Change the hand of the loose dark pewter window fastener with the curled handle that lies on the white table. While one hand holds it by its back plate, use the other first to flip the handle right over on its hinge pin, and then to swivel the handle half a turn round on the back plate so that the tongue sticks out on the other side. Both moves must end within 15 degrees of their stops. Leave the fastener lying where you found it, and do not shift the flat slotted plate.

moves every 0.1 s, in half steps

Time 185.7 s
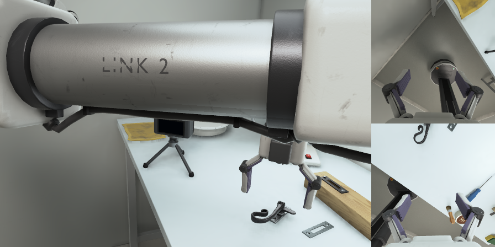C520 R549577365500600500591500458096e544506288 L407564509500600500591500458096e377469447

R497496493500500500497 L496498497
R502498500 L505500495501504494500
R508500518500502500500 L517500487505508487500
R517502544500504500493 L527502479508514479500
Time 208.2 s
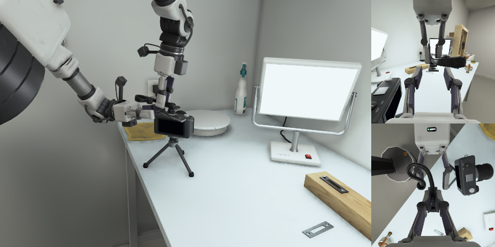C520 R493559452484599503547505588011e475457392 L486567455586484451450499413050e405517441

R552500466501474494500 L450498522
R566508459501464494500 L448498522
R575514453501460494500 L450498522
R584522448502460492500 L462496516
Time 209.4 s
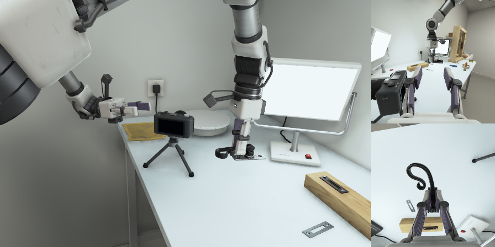C520 R542579423494600498474500596011e516468375 L474567461586484451450499413050e398514447

R580568449500458492500
R573574454502458492500
R566578459502460492500
R554582466502464492500
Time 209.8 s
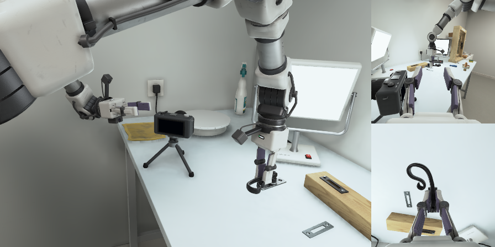C520 R559596413499600498445501584011e526481372 L474567461586484451450499413050e398514447

R541580472501472494500
R526574481501482496500
R515564487
R506548493
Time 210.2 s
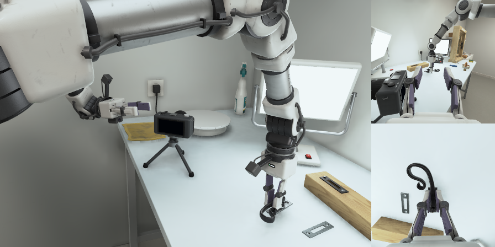C520 R564612410501600498437502577011e530494373 L474567461586484451450499413050e398514447

R501532496
R496518497
R496508499
hold
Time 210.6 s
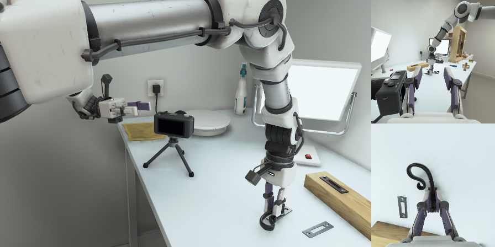C520 R565615410501600498437502577011e530499375 L474567461586484451450499413050e398514447

hold
hold
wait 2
R498498498500500500523
R498494498500500500526
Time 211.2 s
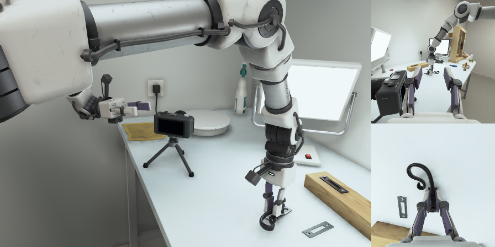C520 R565615410501600498436502577017e530499375 L474567461586484451450499413050e398515447

R498478498
R496458497500500498534
R496432497
R495414497500500500522
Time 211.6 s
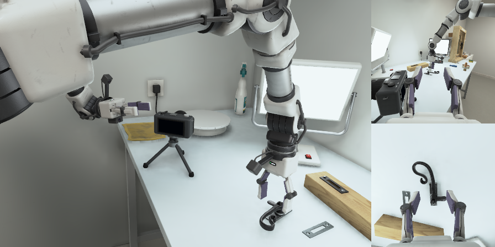C520 R565609410502600499436502577061e530493372 L474567461585484451450499413050e398515447

R496422499
R496444499
R498472498
R498488498
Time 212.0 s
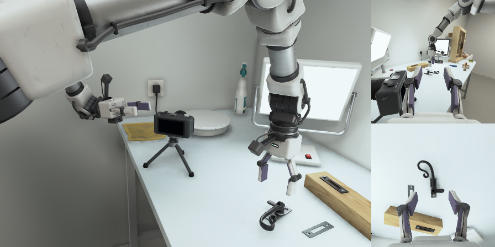C520 R565597410501600499437502577070e530484368 L474567461585484451450499413050e398515447

hold
hold
hold
R496496499
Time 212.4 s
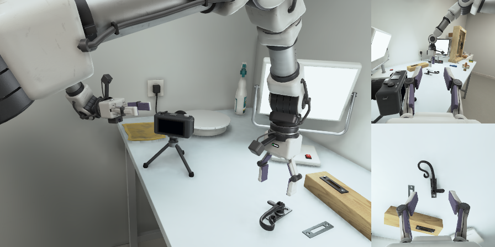C520 R565597410501600499436502577070e530484368 L474567461585484451450499413050e398515447

hold
L496498499
hold
hold
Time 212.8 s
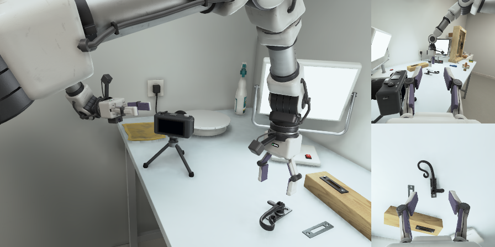C520 R565597410501600499436502577070e530484368 L474567461586484451450499413050e398515447

done
